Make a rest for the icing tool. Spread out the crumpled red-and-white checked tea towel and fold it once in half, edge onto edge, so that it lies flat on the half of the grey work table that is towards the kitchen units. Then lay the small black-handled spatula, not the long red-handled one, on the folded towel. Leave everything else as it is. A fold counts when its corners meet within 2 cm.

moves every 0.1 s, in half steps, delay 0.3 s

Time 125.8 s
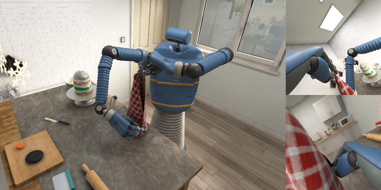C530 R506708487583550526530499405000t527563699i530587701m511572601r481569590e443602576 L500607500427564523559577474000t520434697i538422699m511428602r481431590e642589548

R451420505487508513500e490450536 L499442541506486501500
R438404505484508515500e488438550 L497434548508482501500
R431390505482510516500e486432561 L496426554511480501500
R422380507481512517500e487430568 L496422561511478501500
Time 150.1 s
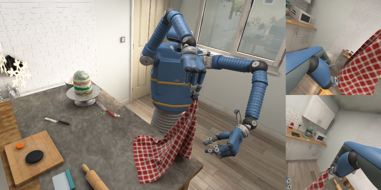C530 R571615452498593463494462408000t527562699i530586701m511572601r481569590e550540614 L610706450415550514516499599020t527457698i528393699m511431620r482435607e707609552

hold
hold
hold
hold
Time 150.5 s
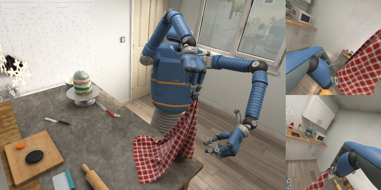C530 R571615452498593463494462408000t527562699i530586701m511572601r481569590e550540614 L610706450415550514516499599020t527457698i528393699m511431620r482435607e707609552

hold
hold
hold
hold
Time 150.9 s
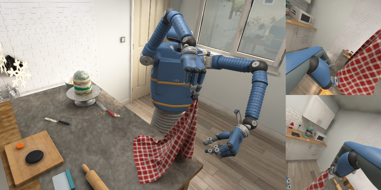C530 R571615452498593463494462408000t527562699i530586701m511572601r481569590e550540614 L610706450415550514516499599020t527457698i528393699m511431620r482435607e707609552

hold
hold
hold
hold
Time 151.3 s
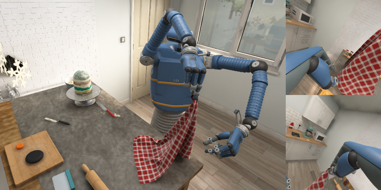C530 R571615452498593463494462408000t527562699i530586701m511572601r481569590e550540614 L610706450415550514516499599020t527457698i528393699m511431620r482435607e707609552

hold
hold
hold
hold
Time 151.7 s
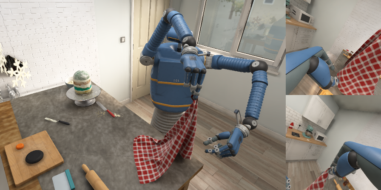C530 R571615452498593463494462408000t527562699i530586701m511572601r481569590e550540614 L610706450415550514516499599020t527457698i528393699m511431620r482435607e707609552

hold
hold
hold
hold
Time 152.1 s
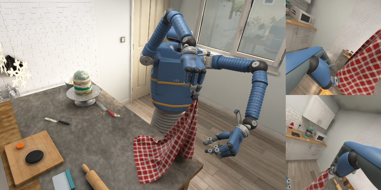C530 R571615452498593463494462408000t527562699i530586701m511572601r481569590e550540614 L610706450415550514516499599020t527457698i528393699m511431620r482435607e707609552

hold
hold
hold
hold
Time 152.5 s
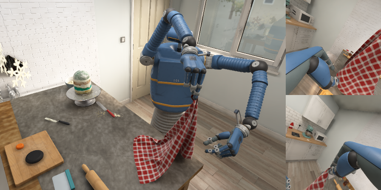C530 R571615452498593463494462408000t527562699i530586701m511572601r481569590e550540614 L610706450415550514516499599020t527457698i528393699m511431620r482435607e707609552

hold
hold
hold
hold
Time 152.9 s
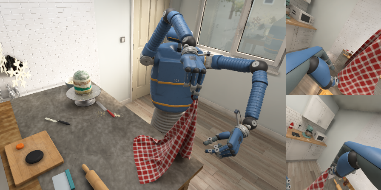C530 R571615452498593463494462408000t527562699i530586701m511572601r481569590e550540614 L610706450415550514516499599020t527457698i528393699m511431620r482435607e707609552

hold
hold
hold
hold
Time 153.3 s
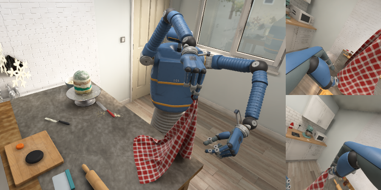C530 R571615452498593463494462408000t527562699i530586701m511572601r481569590e550540614 L610706450415550514516499599020t527457698i528393699m511431620r482435607e707609552

hold
hold
hold
hold
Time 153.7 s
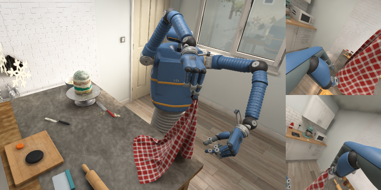C530 R571615452498593463494462408000t527562699i530586701m511572601r481569590e550540614 L610706450415550514516499599020t527457698i528393699m511431620r482435607e707609552

hold
hold
hold
hold
